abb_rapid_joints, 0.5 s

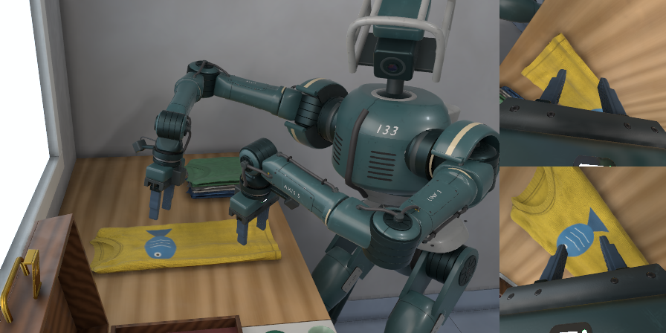R joints 110 54 -111 103 -88 81 105, 488 -282 97, 14 -7 -99, -84 -53 -9, 54. L joints 82 11 -76 95 93 -91 4, 382 -70 99, -14 -24 -96, 97 16 -18, 53. Torso joints 255. Base. Camera 1071 750 716, -58 -71 -40, -78 63 2
T_ROB_R: MoveAbsJ [110.3,54.2,-110.5,103.0,-88.1,80.9,105.2], vmax, fine, tool0;
T_ROB_R: g_MoveTo 54.2;
T_ROB_L: MoveAbsJ [81.9,10.6,-75.7,95.4,92.6,-90.6,4.4], vmax, fine, tool0;
T_ROB_L: g_MoveTo 53.3;
Set_torso [255.1];
Set_base [0.0,0.0,0.0];

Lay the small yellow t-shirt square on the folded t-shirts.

T_ROB_R: MoveAbsJ [110.2,61.5,-109.6,108.0,-84.8,80.4,114.3], vmax, fine, tool0;
T_ROB_R: g_MoveTo 59.5;
T_ROB_L: MoveAbsJ [83.6,1.8,-76.9,81.3,90.9,-91.6,-17.9], vmax, fine, tool0;
T_ROB_L: g_MoveTo 58.2;
Set_base [0.0,0.1,0.0];
